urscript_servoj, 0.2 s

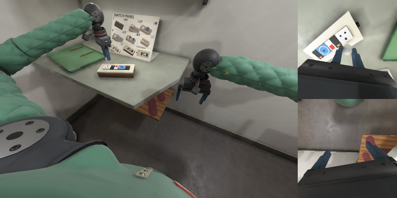R joints 85 34 -81 130 -88 97 -96, 531 -13 806, -2 -1 -100, -21 98 0, 110. L joints 69 83 -52 117 95 -106 9, 594 538 900, 0 1 -100, 43 90 1, 28. Torso joints 438. Base. Camera 131 36 1195, 61 28 -74, 41 -91 0
servoj([1.4901, 0.5857, -1.4173, 2.2620, -1.5432, 1.7003, -1.6813]) # right
rq_move(0) # right
servoj([1.1992, 1.4431, -0.9087, 2.0492, 1.6530, -1.8476, 0.1531]) # left
rq_move(189) # left
set_torso([0.438])
set_base([0.000, 0.000, 0.0000])

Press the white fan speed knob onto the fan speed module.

servoj([1.4913, 0.5849, -1.4162, 2.2622, -1.5415, 1.7010, -1.6801]) # right
servoj([1.2112, 1.3657, -0.9029, 2.0978, 1.6605, -1.8746, 0.2725]) # left
rq_move(211) # left
set_torso([0.437])
set_base([0.000, 0.000, -0.0003])
